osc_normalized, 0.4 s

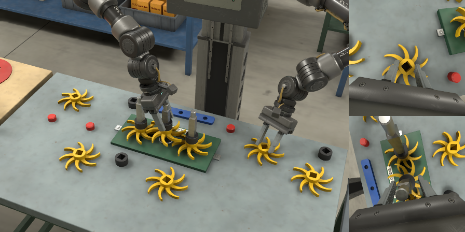R 561 -16 948, 1 35 -94, 100 -4 0, 57. L 488 306 880, 45 -22 -87, -44 -90 0, 41. Base. Camera 1608 386 1932, -72 -25 -65, -34 94 1

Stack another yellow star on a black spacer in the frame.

[0.003, -0.013, 0.156, 0.001, -0.001, -0.015, -0.04, 0.020, -0.051, 0.150, 0.001, 0.001, -0.028, 0.44, 0.000, 0.000, 0.000]
